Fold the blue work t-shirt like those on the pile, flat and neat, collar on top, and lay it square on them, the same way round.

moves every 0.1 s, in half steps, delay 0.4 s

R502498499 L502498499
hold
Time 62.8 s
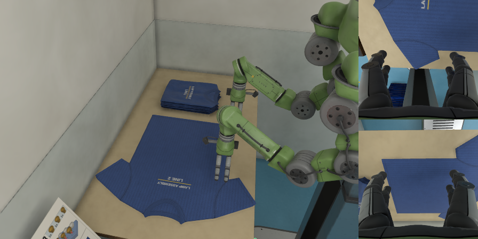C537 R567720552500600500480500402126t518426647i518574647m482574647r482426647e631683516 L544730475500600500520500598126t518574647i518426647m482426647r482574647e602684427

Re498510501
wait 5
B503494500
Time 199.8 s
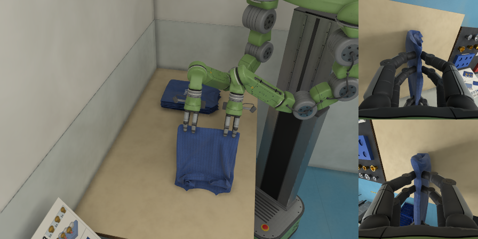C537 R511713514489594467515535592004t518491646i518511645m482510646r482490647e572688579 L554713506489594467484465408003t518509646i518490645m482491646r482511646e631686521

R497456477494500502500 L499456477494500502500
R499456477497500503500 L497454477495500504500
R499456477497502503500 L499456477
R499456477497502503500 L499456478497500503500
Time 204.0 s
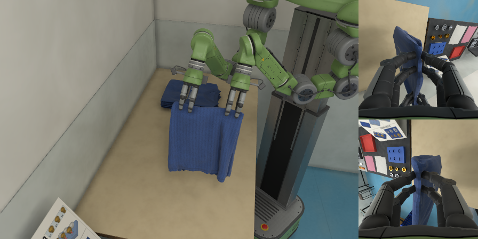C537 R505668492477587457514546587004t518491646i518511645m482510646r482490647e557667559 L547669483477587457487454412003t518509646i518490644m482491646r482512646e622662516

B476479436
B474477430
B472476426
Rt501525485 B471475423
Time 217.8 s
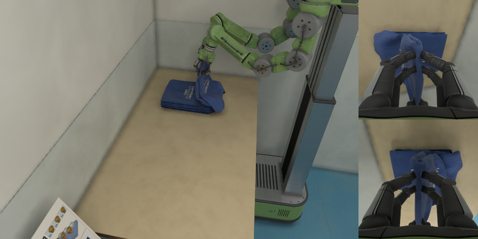C537 R537716687474596506595527482003t517492646i518511645m482510646r482491646e626684677 L529716643474596506405473518003t519509646i518490645m482491646r482512646e607680599

R476520504499502494500 L476520504499502494500
R476520504499500494500 L476520504500502496500
R478520505498500494500 L477522501498500496500
R482518503498500496500m500463476 L481518502498500496500
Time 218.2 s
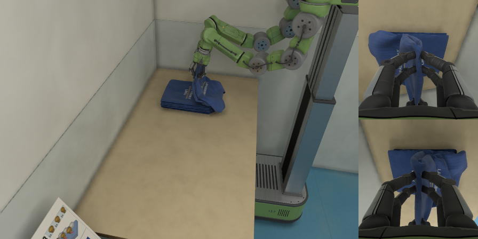C537 R532721688478597504596522482003t517492646i518511645m482510646r482491646e620683678 L523721644478597505404478518003t519508646i518490645m482491646r482511646e602679601

R484514503499500498500 L486514502500500496500
R487510501499500498500 L490510502
R494506501499502498500 L494506501499500498500
R498502501 L497502499
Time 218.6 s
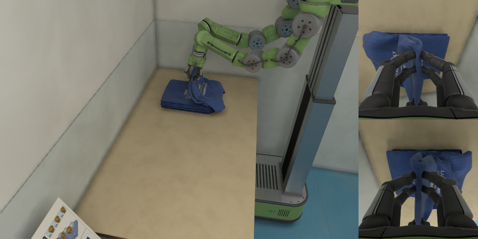C537 R526726689483598503597517481003t517492645i518511645m482510646r482491646e613681679 L518726645483598503403482519003t519508645i518490645m482491646r482511646e596676604

hold
Lt499476486
hold
R502498499502500499500
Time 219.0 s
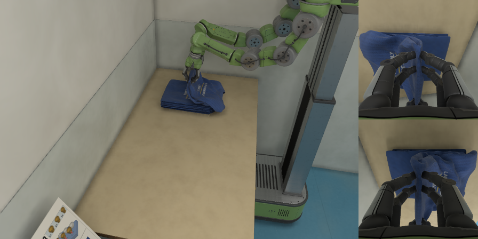C537 R523729689485599503597516481003t517492645i518511645m482510646r482491646e609680680 L515729646485599503403485518003t519508645i518489645m482491646r482511646e592674605

hold
hold
hold
hold
hold
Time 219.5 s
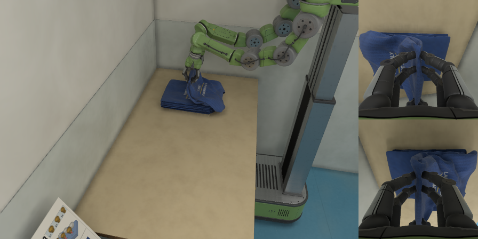C537 R523729689485599503597516481003t517492645i518511645m482510646r482491646e609680680 L515728646485599503403484518003t519508645i518489645m482491646r482511646e592674605

R504498498
R506498498 L506498498 B502500500
R509498496 L507498497 B503500500
R512498497 L509500496 B505500500
R514500496 L514500496 B506500500
R515498496 L515500496 B507500500
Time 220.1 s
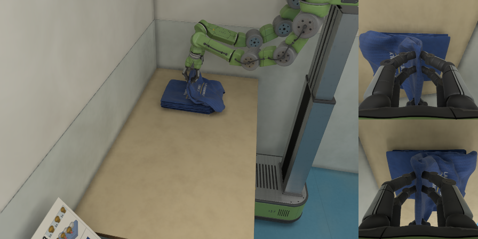C537 R523729689485599504597516481003t517492645i518511645m482510646r482491646e609680680 L515728646485599503403484518003t519508645i518489645m482491646r482511646e592674605

R518498497 L518498497 B508499500
R522498495 L524498494 B510499500
R524498496 L524498496 B511500500
R524500496 L526500495 B512500500
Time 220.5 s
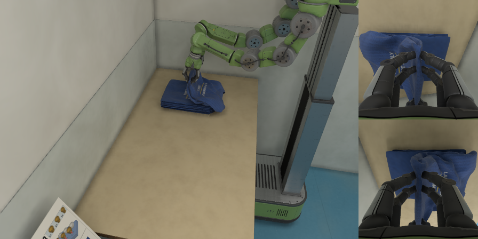C537 R524729689485599504597516481003t517492645i518511645m482510646r482491646e609681680 L515728646484599503403484518003t519508645i518489645m482491646r482511646e591675605

R525500493 L527500493 B513500500
R527498493 L527500493 B514499500
R531498491 L529498492 B515499500
R532500493499500498500 L532498493 B515499500
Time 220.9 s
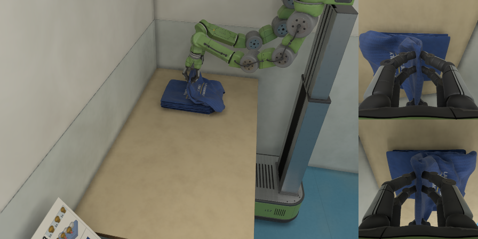C537 R524729689485599504597516481003t517492645i518511645m482510646r482491646e609683680 L516728646484599503403484518003t519508645i518489645m482491646r482511646e591678604

R533498495 L533498495 B515500500
R534498494 L534500492 B516500499
R534498492 L535500491 B517500499
R534500492 L534500492 B517499500
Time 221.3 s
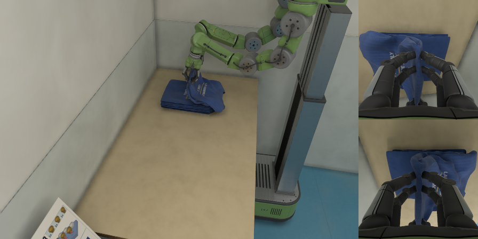C537 R523729689485599503597516481003t517492645i518511645m482510646r482491646e608685681 L515728646484599503403484518003t519508645i518489645m482491646r482511646e590681603

R534500492 L532500493 B516499500
R534498492 L534498492 B516499500
R534498494 L536498493 B516500500
R534500494 L534498494 B516500500
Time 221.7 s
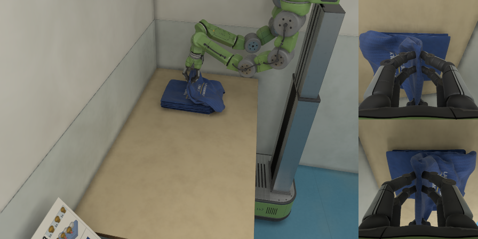C537 R524728689485599503597515481003t517492645i518511645m482510646r482491646e608686681 L516728646484599503403484519003t519508645i518489645m482491646r482511646e589682602

R532500493 L532500493 B516499500
R529500492 L529500492 B515499500
R528500495 L527500493 B514500500
R528498495 L528500495 B513500500
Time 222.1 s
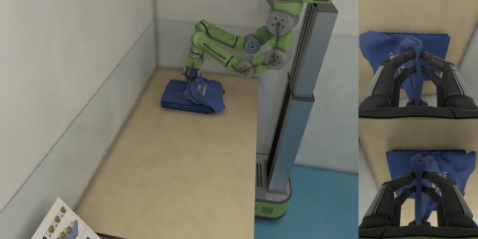C537 R524729689485599503597515481003t517492645i518511645m482510646r482491646e607688682 L516728646484599503403484519003t519508645i518489645m482491646r482511646e587684601

R527498493 L528498495 B513499500
R525498493 L524498494 B512499500
R523498497 L522498495 B510500500
R518500497 L518498497 B509500500
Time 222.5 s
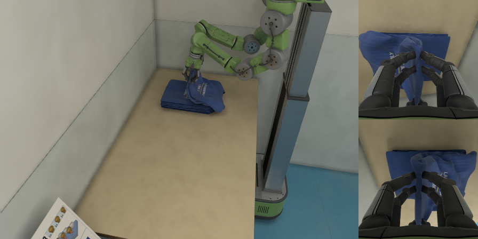C537 R524729689485599503597515481003t517492645i518511645m482510646r482491646e607689683 L515729646484599503403484519003t519508645i518489645m482491646r482511646e586686600

R517500495 L517500495 B508500500
R515498496 L515500496 B507500500
R513498499 L514500496 B505500500
R510500498 L510498498 B504500500
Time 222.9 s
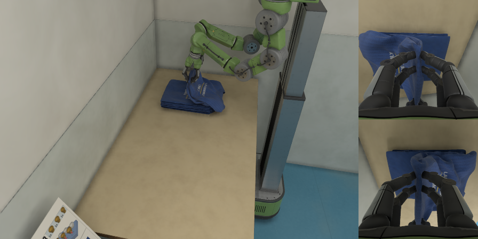C537 R523728689485599503597515481003t517492645i518511645m482510646r482491646e607690684 L515728646484599503403484519003t519508645i518489645m482491646r482511646e584687599

hold
R504498500 L504498500
hold
hold
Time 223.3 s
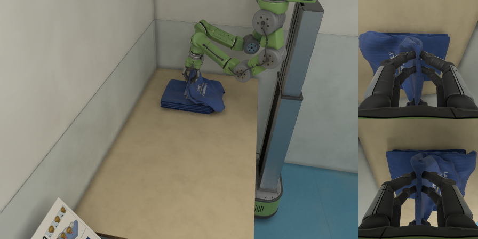C537 R523729689485599503597515481003t517492645i518511645m482510646r482491646e606690684 L515729646484599503403484519003t519508645i518489645m482491646r482511646e583687598

hold
hold
hold
R498498501 L498498501
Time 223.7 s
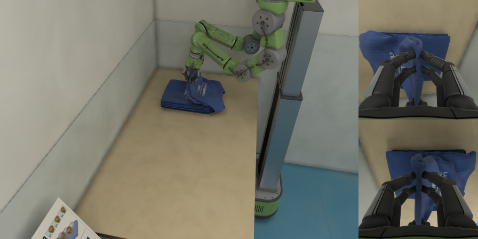C537 R524729689485599503597515481003t517492645i518511645m482510646r482491646e606690684 L515728646484599503403484519003t519508645i518489645m482491646r482511646e583687598

R494496501 L494496501
R490496502 L487496501
R486496502499500498500 L484496503499500498500
R479496502 L480498504
